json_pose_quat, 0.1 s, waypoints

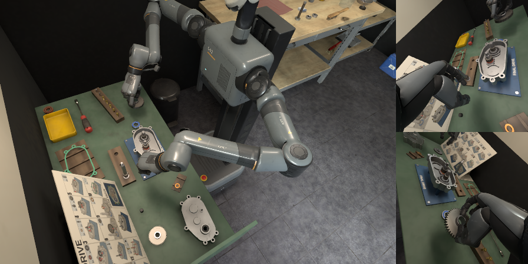R 460 -159 937, 1 -1 -100, 79 61 0, 11, tips 17 27 108, 25 63 109, 6 45 63, -14 43 56. L 549 220 979, 0 0 -100, -63 77 0, 12, tips 17 -26 124, 25 -67 125, 6 -43 75, -13 -40 67. Base. Camera 678 600 1807, -37 -44 -82, -85 52 10
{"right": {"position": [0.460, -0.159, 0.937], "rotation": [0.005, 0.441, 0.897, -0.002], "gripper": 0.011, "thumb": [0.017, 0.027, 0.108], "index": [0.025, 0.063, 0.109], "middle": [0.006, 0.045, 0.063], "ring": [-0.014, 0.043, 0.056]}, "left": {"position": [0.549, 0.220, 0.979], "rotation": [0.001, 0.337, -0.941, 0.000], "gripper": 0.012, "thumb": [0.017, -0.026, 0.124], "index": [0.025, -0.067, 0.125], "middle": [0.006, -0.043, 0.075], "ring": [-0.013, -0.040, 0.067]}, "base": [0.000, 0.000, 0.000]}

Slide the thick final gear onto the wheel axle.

{"right": {"position": [0.480, -0.089, 0.987], "rotation": [0.002, 0.442, 0.897, -0.002], "gripper": 0.000, "thumb": [0.019, 0.038, 0.104], "index": [0.024, 0.052, 0.103], "ring": [-0.013, 0.043, 0.056]}, "left": {"position": [0.549, 0.219, 0.979], "rotation": [0.002, 0.337, -0.942, -0.001], "gripper": 0.013, "index": [0.026, -0.067, 0.125], "middle": [0.006, -0.044, 0.075], "ring": [-0.013, -0.040, 0.066]}, "base": [0.000, 0.000, 0.001]}
